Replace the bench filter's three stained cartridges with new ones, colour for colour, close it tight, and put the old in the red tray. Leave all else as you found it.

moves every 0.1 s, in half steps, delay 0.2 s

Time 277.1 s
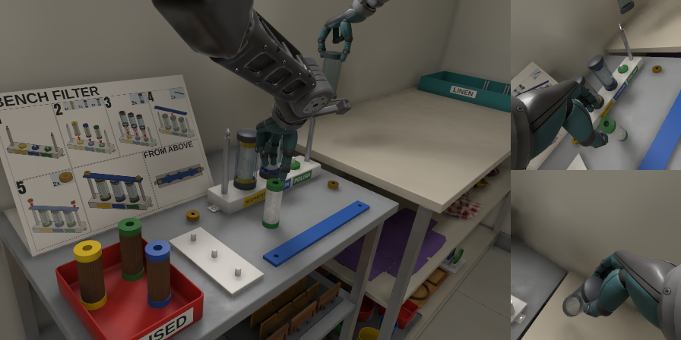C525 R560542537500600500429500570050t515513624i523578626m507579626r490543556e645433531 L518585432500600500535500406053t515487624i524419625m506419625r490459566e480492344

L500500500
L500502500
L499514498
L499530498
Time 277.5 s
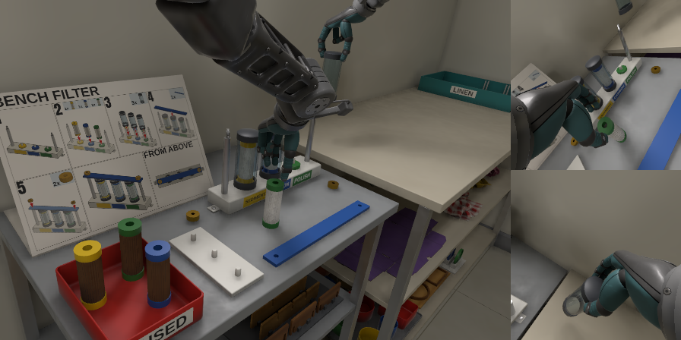C525 R560542537500600500429500570050t515513624i523578626m507579626r490543556e645433531 L519585432500600500534500406053t515487624i524419625m506419625r490459566e481492345

L499546498
L499556498t500494500i500505500m500505500
L500552500
L500540500t500495500i500505500m500505500
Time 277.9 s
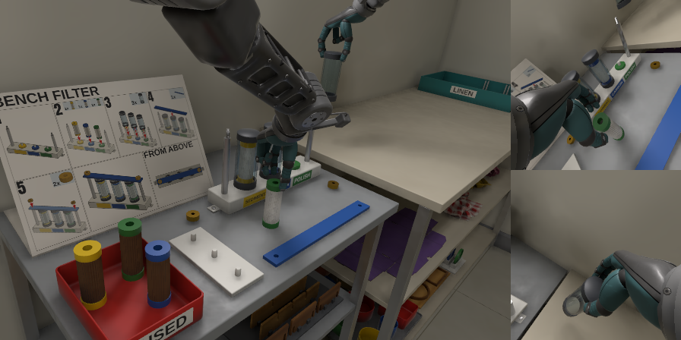C525 R560542537500600500429500570050t515513624i523578626m507579626r490543556e645433531 L519592432500600500534500406053t515487624i524419625m506419625r490459566e482494346

L500522500t500496500i500502500m500502500
Lt501486498i499507499m500506499r500500498
Lt500496500i500503500m500503500r500501500
Lt501489498i499507499m500507498r500500498
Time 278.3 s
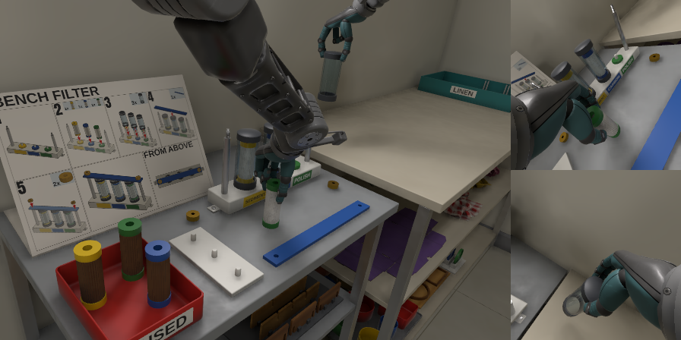C525 R560542537500600500429500570050t515513624i523578626m507579626r490543556e645433531 L519599432500600500534500406040t515480624i524425625m506425625r490459566e485496349

Lt501481495i499512498m500510497r500500497
Rt500522497i500491499 L500498500t502475492i499514497m500513496
L500490500r500500497
L500478500i498514497m500513497r500500497
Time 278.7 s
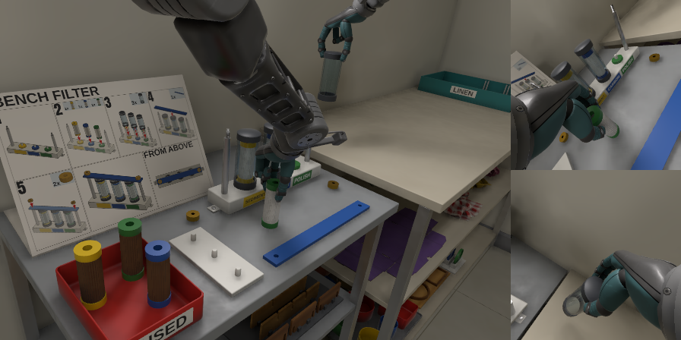C525 R560542537500600500429500570050t515513624i523578626m507579626r490543556e645433531 L519599432500600500534500406029t515474624i524430625m506430624r490460563e486496349

L500464500t502480494i498512497m500511497e481490488
Rt501520497 L500456500t501483496i499510498m500509498r500499497
Rt501519497i498492499m499489497 L500456500t501487497i499507498m499507498
L500464500t501490498i499506499m499505499r500499498
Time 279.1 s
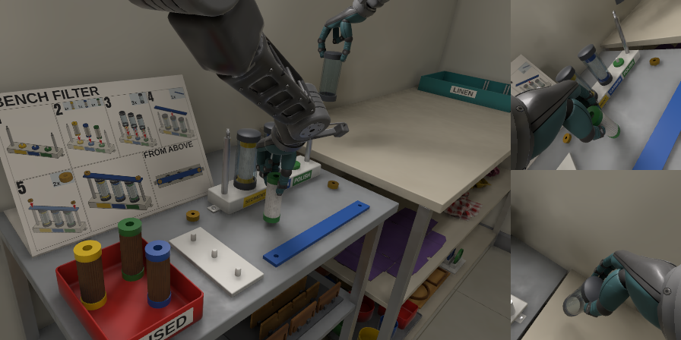C525 R560542537500600500429500570050t515513625i524577626m507579626r490543556e645433531 L519594431500600500534500406029t515474624i524430625m507430625r490460559e484495347

L500480500t501493498i499504499m500504499r500499498
Rt501521496 Lt501495499i500503499m500502499r500499499
Rt502522496i499491498m500488497 Lt500497499i500502499r500499500
Lt500495499r500500502
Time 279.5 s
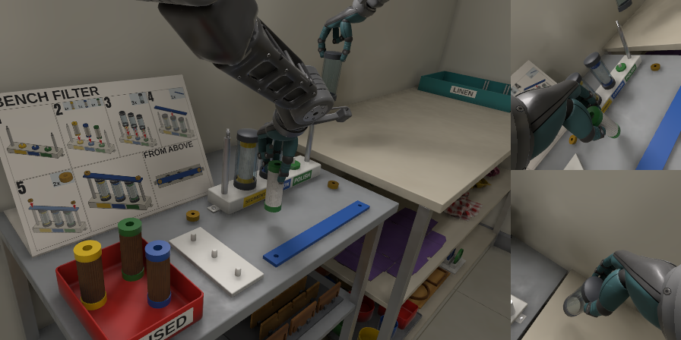C525 R560542537500600500429500570050t515513625i524577626m506579626r490543556e645433531 L519588431500600500534500406030t515475624i524430625m506430625r490458556e481493345

Lt501490498i499504499m500504499r500500501
Rt501524496i499490499m500487497 L505498507500502500500t501485496i499507499m500506498
Ri499489499 L514494521500504500500t501482496i499508499m500508498r500500499
Rt501525495 L530488542502508499500t501483496i499509499
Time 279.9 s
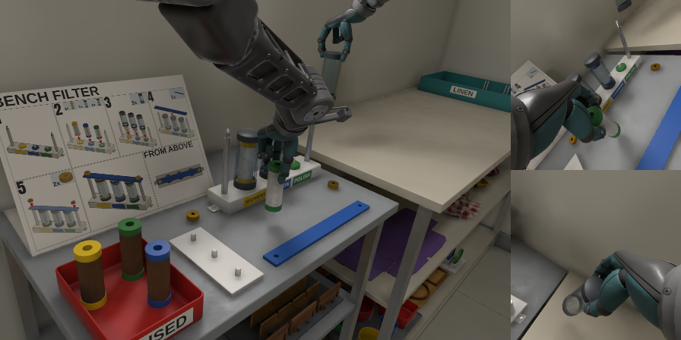C525 R560542537500600500429500570049t515514624i524577625m506579626r490543556e645433531 L519588431500600500534500406030t516475624i524430625m506430625r490458557e481493345

L548482564502512499500t501485496r500499499
Rt501523496 L557478577500514500500t501489497i499507498m500507498e521532558
L558476586500516500500t501492499i499505499m500505499e520532569
Rt501521496i499490498m501488497 L549476591500516500500t501494499i499503499m500503499
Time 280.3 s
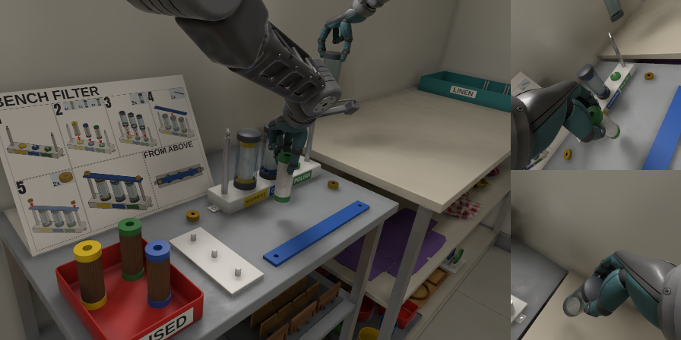C525 R560542537500600500429500570049t515514624i524577626m506579626r490543556e645433531 L526585441500600501528501404029t516474624i524430626m506430625r490457556e484496349

Ri499491498 L542476595499516498500t500496499i499502499m500502499r500501501
Rt500520497i499491499 L529476600500516500500t500497499m500501499r500501502
Rt501521497 L513474603500518500500i500502500r500501503
Rt501523496i498490499 L501476604500518500500t500492499i500503500m500503500r500501502e491508588
